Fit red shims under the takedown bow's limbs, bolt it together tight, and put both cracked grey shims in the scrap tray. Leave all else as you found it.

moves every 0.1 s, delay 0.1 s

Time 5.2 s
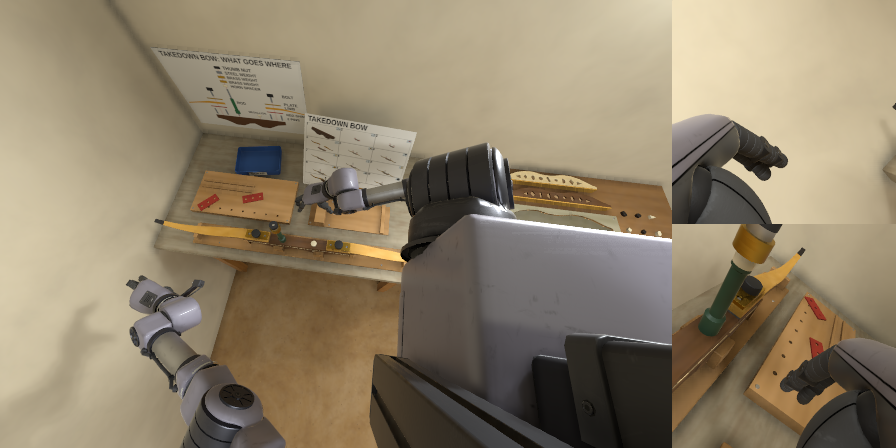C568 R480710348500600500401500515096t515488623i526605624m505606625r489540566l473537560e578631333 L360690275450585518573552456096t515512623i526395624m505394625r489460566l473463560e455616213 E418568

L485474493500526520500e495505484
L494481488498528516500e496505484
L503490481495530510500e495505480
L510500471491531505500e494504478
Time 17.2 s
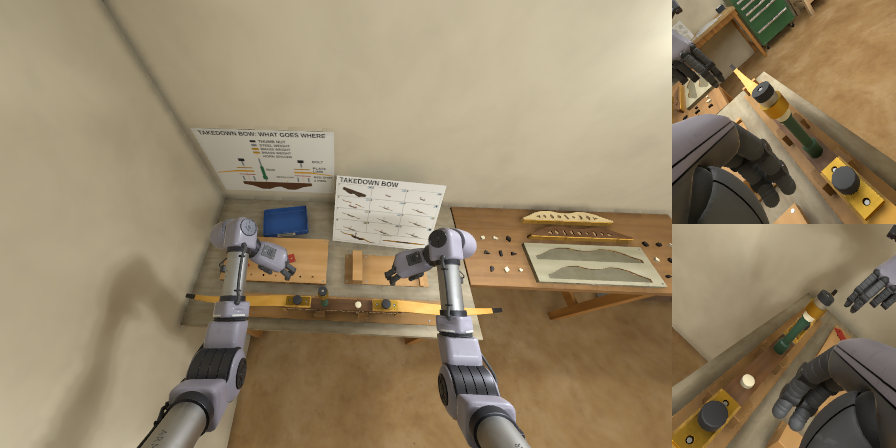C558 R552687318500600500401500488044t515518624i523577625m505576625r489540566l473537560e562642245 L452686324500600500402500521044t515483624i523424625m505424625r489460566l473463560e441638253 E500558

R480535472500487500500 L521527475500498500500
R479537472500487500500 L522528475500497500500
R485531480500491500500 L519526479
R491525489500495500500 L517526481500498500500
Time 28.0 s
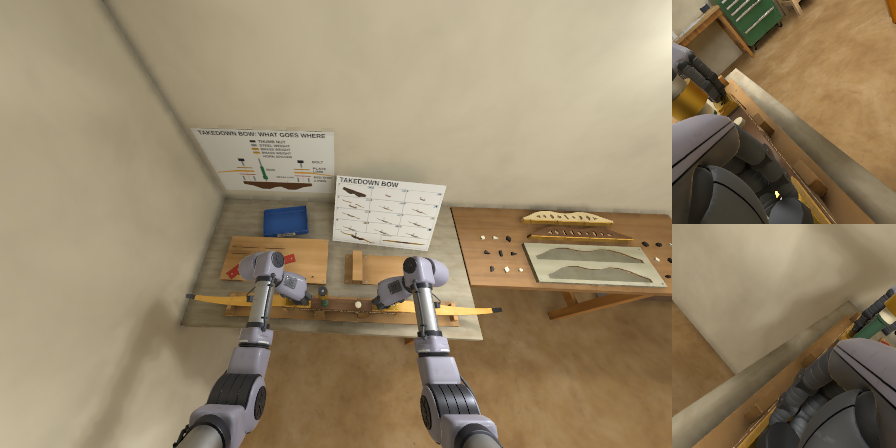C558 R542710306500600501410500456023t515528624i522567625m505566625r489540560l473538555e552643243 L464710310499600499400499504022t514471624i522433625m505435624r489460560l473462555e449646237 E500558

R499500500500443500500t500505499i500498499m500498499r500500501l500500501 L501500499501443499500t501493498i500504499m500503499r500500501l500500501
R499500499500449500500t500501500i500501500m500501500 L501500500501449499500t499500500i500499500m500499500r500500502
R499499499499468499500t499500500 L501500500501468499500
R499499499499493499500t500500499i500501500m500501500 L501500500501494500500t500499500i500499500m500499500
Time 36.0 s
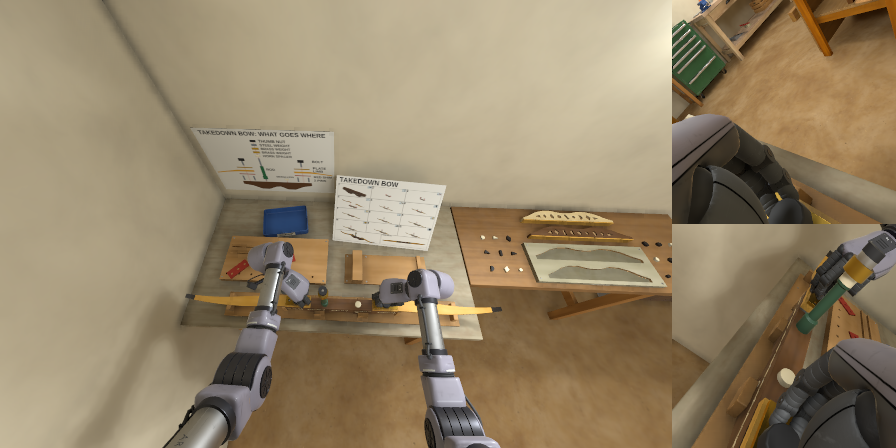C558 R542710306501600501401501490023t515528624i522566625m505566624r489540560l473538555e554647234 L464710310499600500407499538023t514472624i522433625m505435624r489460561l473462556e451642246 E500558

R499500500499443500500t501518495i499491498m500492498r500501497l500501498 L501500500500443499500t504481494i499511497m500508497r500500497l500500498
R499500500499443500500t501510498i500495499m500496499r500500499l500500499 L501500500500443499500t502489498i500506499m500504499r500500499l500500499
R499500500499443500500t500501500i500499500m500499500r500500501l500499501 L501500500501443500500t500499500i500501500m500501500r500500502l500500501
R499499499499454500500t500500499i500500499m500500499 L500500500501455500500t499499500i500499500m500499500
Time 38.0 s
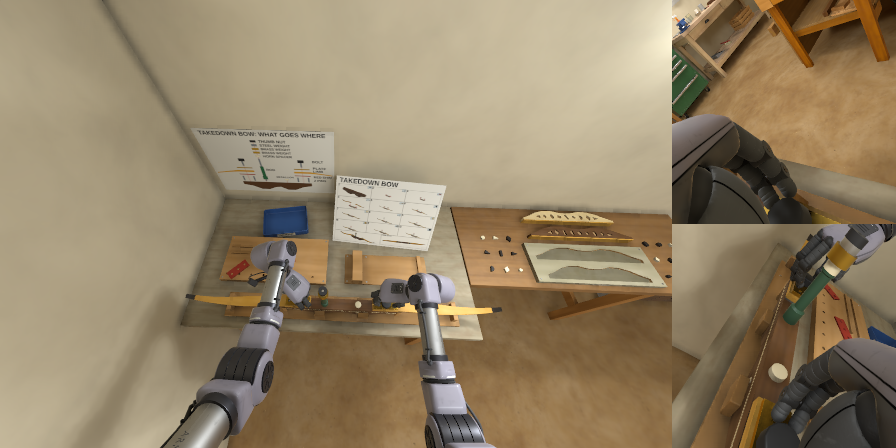C558 R542710306501600499409501541038t515520624i523574625m505574625r489540566l473538560e554651221 L464710310500600500439500579038t515480625i523427625m505426625r489460566l473462559e456633258 E500558

R499500500501552501500 L500498500500552501500i499505500m500505500
R500500499501532500500t500504500i500496500m500496500 L500499499500533501500t500495500i499506500m500506500
R500500500501507499500t500503500i500496500m500496500 L501499500500507501500t500498500i500501500m500501500
R500500501501477499500t500503500i500496500m500496500 L501500501500477501500t501486496i500506498m500505498r500500498l500500499
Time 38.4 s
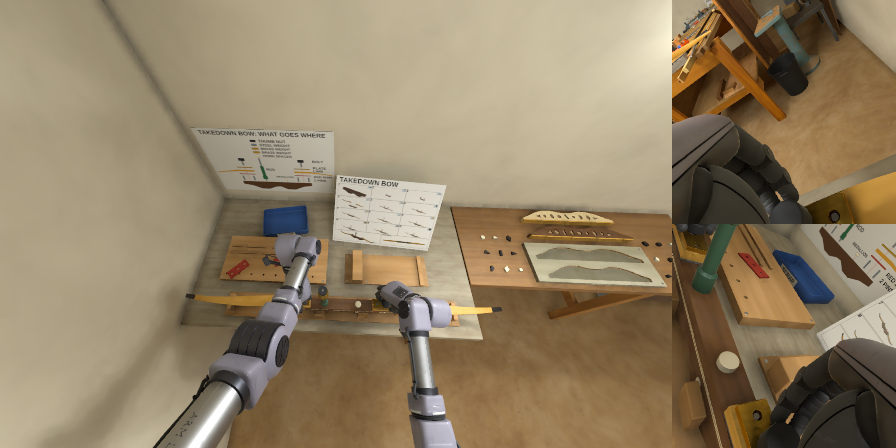C558 R542710306500600500437500578028t515525624i522569625m505568625r489540566l473538560e547652210 L465710310501600501481500598028t515475625i522432626m505432626r489460566l473462559e462626265 E500558

R500500500500455500500t501509498i500496499m500497499l500500499 L500501500500455500500t502474491i499512496m500510495r500500497l500500497
R501500500500445500500t502527491i499488497m500489496r500500497l500500498 L500501500500446500500t503473491i499513496m500511496r500500497
R500500500500444501500t504541481i498480493m500482492l500500497 L500500499500444499500t504472489i499516495m500512495r500500497l500500498
R500499500499444501500r500500497 L500500499500444499500r500500497l500500498
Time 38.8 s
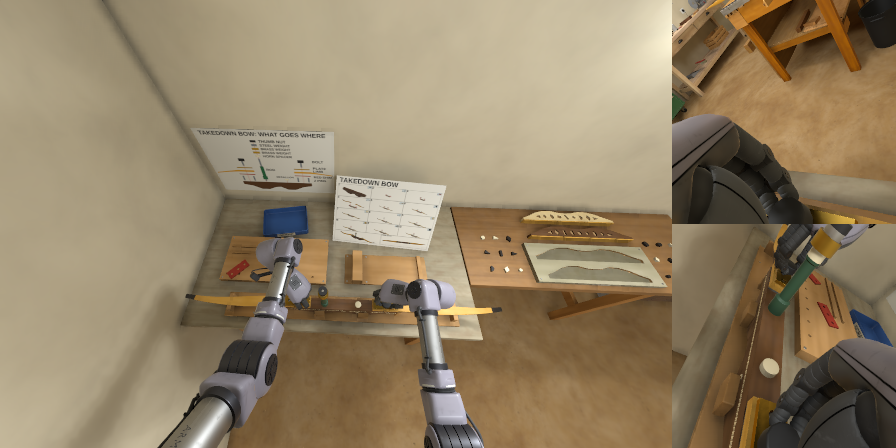C558 R542710305501600501401501517023t515528624i522566625m505566624r489540564l473538558e555650226 L465710310499600501421499562024t514472624i522433625m505434624r489460563l473462556e453638253 E500558

R499499500499443500500t504538482i498480493m500482492r500500497l500500498 L500500499500443499500t505474490i499515495m500510496r500500497l500500498
R499499500500443500500t504535485i499482494m500483493l500500498 L501500500500443499500t505476491i499514496m500509496r500500497l500500498
R499499500499443500500t502523492i499489497m500489496 L501500500500444499500t503483495i499509498m500506498r500500499
R498499500499443500500t501507498i500497499m500497499r500500501l500500501 L501500500501444499500t500495499i500503500m500502500r500500501l500500501
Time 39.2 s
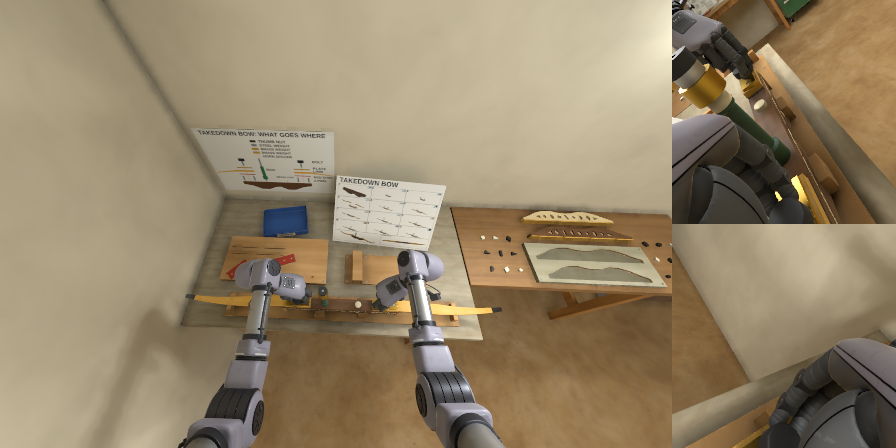C558 R543710306500600501422501438023t515528624i522566625m505566624r489540561l473538555e549641248 L464710310499600499402499482024t514472624i522433625m505434624r489460559l473462554e449648231 E500558

R498499500499449500500t500500499i500501500m500501500r500500502 L501500500501449499500t499500500i500499500m500499500r500500502
R499499499499469500500t500499500 L500500499501469499500
R499499500499494499500t499499500i500502500m500502500 L500500500501494500500t501501500i500498500m500498500
R499500500500523499500m500502500 L501501500501523501500i500498500m500499500
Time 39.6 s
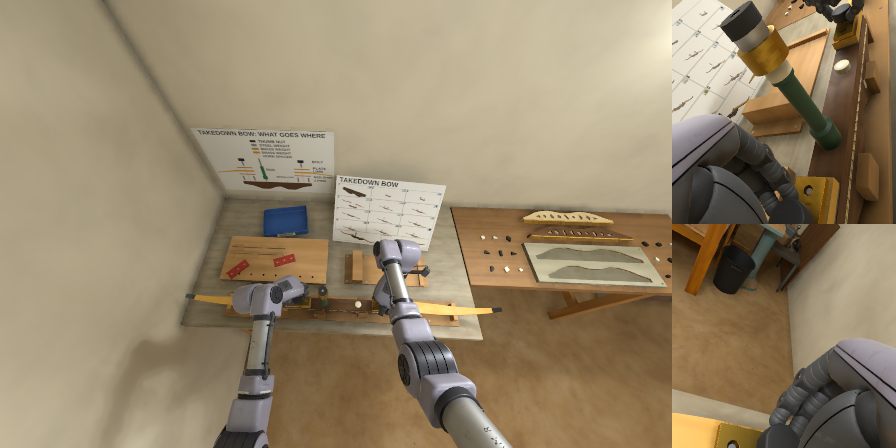C558 R542710306500600500457500410027t515525624i522568625m505568624r489540563l473538557e543635256 L464710310500600500419500441027t513474624i522431625m505433624r489460561l473462555e453651219 E500558

R499501500500545500500t500498500i500503500m500504500 L501500500500545501500t501503500i500496500m500496500
R501501499500555500500t500494500i501507500m500506500r500500501l500500501 L500500500500556500500t501506500i500495500m500493501r500500502l500500501
R501500499500556500500t501494500i501506500r500500502l500500502 L500500501500556499500t501506500r500500503l500500503
R500500499500558501500i500503500m500502500r500500502l500500502 L499499501499558500500t501503500m500498501r500500504
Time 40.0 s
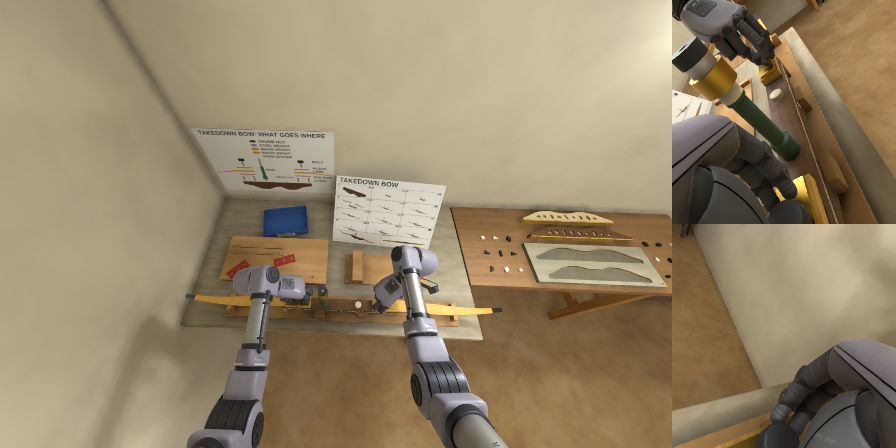C558 R542710306501600500408501461038t515520624i523574625m505573624r489540564l473538558e552644242 L465710310500600501400500509038t514480624i523427625m505426625r489460563l473462557e449646238 E500558

R500500500501557501500t500499501m500500501r500500502l500500502 L500499500499557500500l500500502
R500500500501556501500m500500501 L500499500499556500500r500500502l500500501
R499500499501557501500t500503500r500500501 L500499500500557500500t500498500i500502500m500502500l500500501
R500500499501557501500t500506500i500496501m500496500 L500499500500557501500t500495500i500505500m500505500
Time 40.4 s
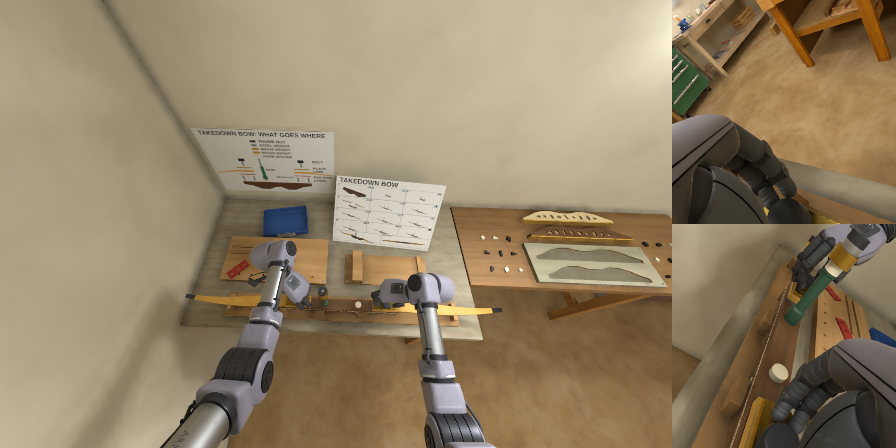C558 R542710306501600499409501542039t515520625i523574625m505574625r489540566l473538559e553651220 L465710310501600501440500580038t515480624i523426625m505427625r489460566l473462559e456633258 E500558

R500500500501551501500t500506500i499493501m500495500 L500499500499551501500m500505500
R500500500501532500500t500505500i500496500m500495500 L501498500499532501500t500496500i500504500m500505500
R500499501t500504500i500495500m500495500 L500498500500512501500t500497500i500504500m500504500
R500499500501502499500t501510498i500494499m500495499 Lt500497500
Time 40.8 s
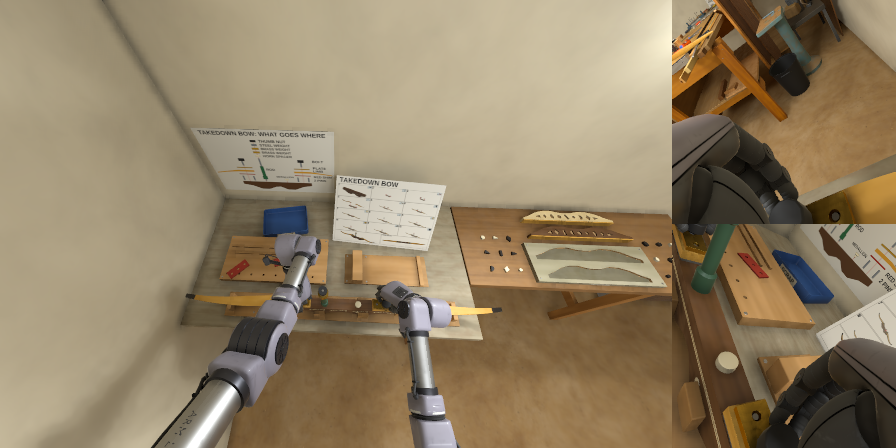C558 R542710306500600499439500579028t515525625i522569626m505568625r489540566l473538559e546652210 L465710310501600500484500599028t515475624i522432625m505433626r489460566l473462559e462625265 E500558

R500500500501495500500t502526491i499486496m500489495r500500497l500500498 L500500500500495501500t501500500i500501500m500501499
R500500500500475500500t504536485i498481494m500484493 L500500500500475501500t502481495i499508498m500509496r500500498l500500499
R500500501500455500500t503529489i499485495m500488495r500500497l500500497 L500501500500455500500t504466487i499516495m500516493r500500497l500500497
R500500501500445500500t503524492i499487496m500489496r500500497 L499501500500445500500t504463484i499518494m500517493r500500497
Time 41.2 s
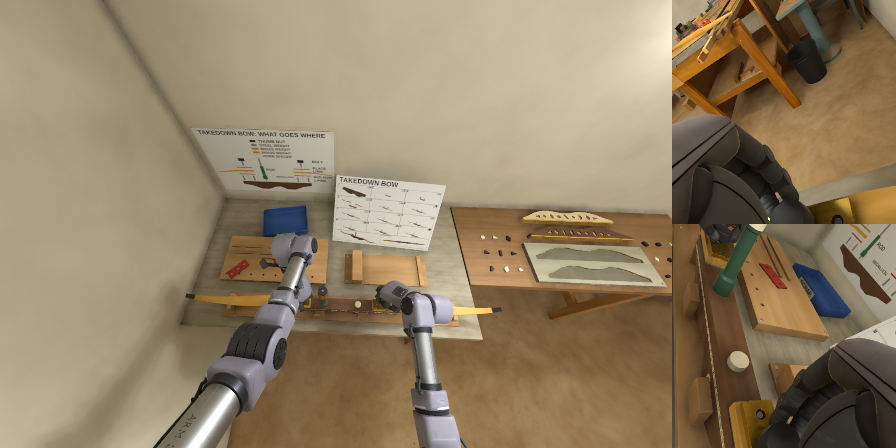C558 R542710306501600500416501554020t515530624i522565625m505565624r489540563l473538557e552651216 L465710310499600500452499588021t515471623i522434625m505437624r489460564l473462558e458631261 E500558

R500499500500444500500t502518494i499491497m500494497l500500498 L499500500500444499500t504467486i499518494r500500497l500500498
R500500500499442500500t501513496i500494498m500496498r500500497l500500498 L499500499500442499500t504472489i499516495m500513495r500500497l500500498
R499500500499442500500t500509497i500495498m500498499r500501497l500500498 L500501499500442499500t504477492i499513496m500511496r500500497l500500498
R499500500499444500500t500506498i500496499m500498500l500501498 L500501499500444499500t503483495i499509497m500508497r500500497l500500498
